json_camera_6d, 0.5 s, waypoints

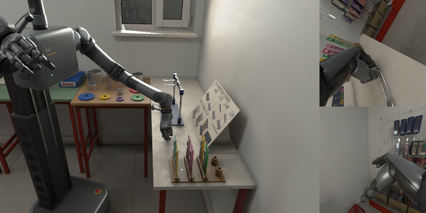R -318 -116 615, 73 65 22, 22 8 -97, 96, tips 17 -13 122, 29 106 123, 6 107 125, -18 107 121. L 46 176 1270, 26 87 41, 19 -46 87, 8, tips 17 -31 124, 24 -56 125, 6 -56 125, -13 -40 66. Base. Camera 772, 3 -88 -47
{"right": {"position": [-0.318, -0.116, 0.615], "rotation": [0.651, -0.755, 0.079, 0.216, 0.085, -0.973], "gripper": 0.096, "thumb": [0.017, -0.013, 0.122], "index": [0.029, 0.106, 0.123], "middle": [0.006, 0.107, 0.125], "ring": [-0.018, 0.107, 0.121]}, "left": {"position": [0.046, 0.176, 1.270], "rotation": [-0.946, 0.149, 0.288, 0.191, -0.462, 0.866], "gripper": 0.008, "thumb": [0.017, -0.031, 0.124], "index": [0.024, -0.056, 0.125], "middle": [0.006, -0.056, 0.125], "ring": [-0.013, -0.040, 0.066]}, "base": [0.000, 0.000, 0.000]}

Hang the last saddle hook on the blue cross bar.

{"right": {"position": [-0.318, -0.116, 0.616], "rotation": [0.651, -0.755, 0.079, 0.216, 0.085, -0.973], "gripper": 0.096, "thumb": [0.017, -0.013, 0.122], "index": [0.029, 0.106, 0.124], "middle": [0.006, 0.107, 0.125], "ring": [-0.018, 0.107, 0.121]}, "left": {"position": [0.050, 0.106, 1.249], "rotation": [-0.962, 0.201, 0.187, 0.072, -0.473, 0.878], "gripper": 0.000, "thumb": [0.021, -0.063, 0.111], "index": [0.022, -0.035, 0.115], "middle": [0.006, -0.043, 0.118], "ring": [-0.013, -0.040, 0.061]}, "base": [0.000, 0.000, 0.000]}
